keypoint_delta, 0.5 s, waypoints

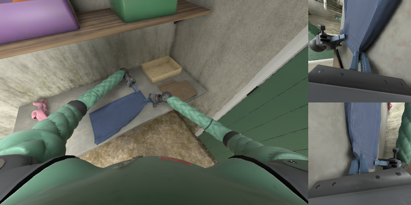R -77 733 520, -83 52 19, -50 -86 12, 4. L -161 733 632, 57 52 -63, -35 85 39, 8. Base. Head 0 55. Camera 1572, 0 82 57, 100 0 0

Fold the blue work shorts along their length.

R501478499507506505510514503 L498486501509494503503502505 E501500
